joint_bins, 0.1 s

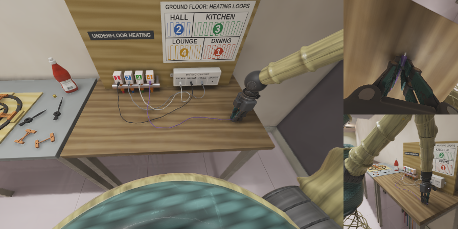R joints 158 44 -11 128 -68 -37 126, 512 -460 20, -1 0 -100, -100 8 1, 12. Torso joints 598. Base. Head -12 49. Camera 126 -18 593, 64 -14 -76, -22 -98 0

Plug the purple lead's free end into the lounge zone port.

130 128 129 128 130 126 125 0 128 128 128 128 128 128
